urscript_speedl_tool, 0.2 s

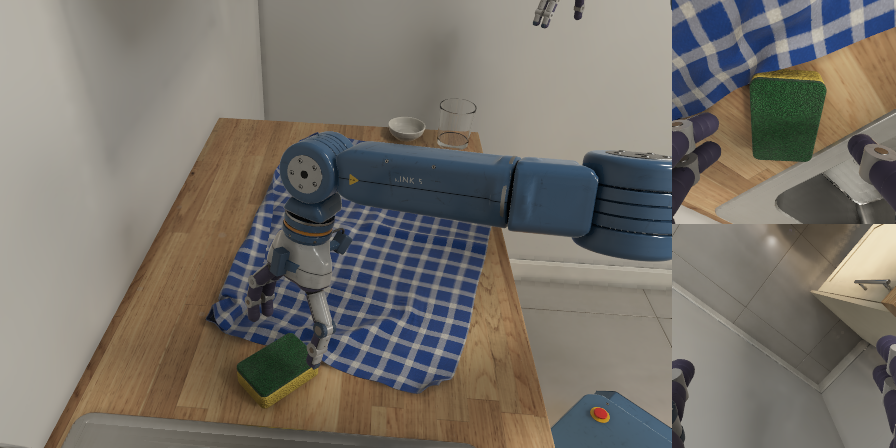R 533 419 1384, -4 100 -6, -79 -7 -61, 126, tips 0 -75 146, 12 74 147, -12 74 147. L -52 570 528, -18 97 -17, 67 -1 -74, 93, tips 0 56 145, 12 -54 146, -12 -54 147. Camera 646, 1 60 80, 100 -2 0

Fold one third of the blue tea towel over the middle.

speedl(in_tool([0.000, 0.000, 0.000, 0.00, 0.00, 0.00]), a=5) # right
rq_move(0) # right
set_thumb([0.000, 0.000, 0.000]) # right
set_index([0.000, 0.000, 0.000]) # right
set_middle([0.000, 0.000, 0.000]) # right
speedl(in_tool([-0.003, 0.002, 0.069, 0.00, 0.00, 0.00]), a=5) # left
rq_move(66) # left
set_thumb([0.000, 0.000, 0.000]) # left
set_index([0.000, 0.000, 0.000]) # left
set_middle([0.000, 0.000, 0.000]) # left
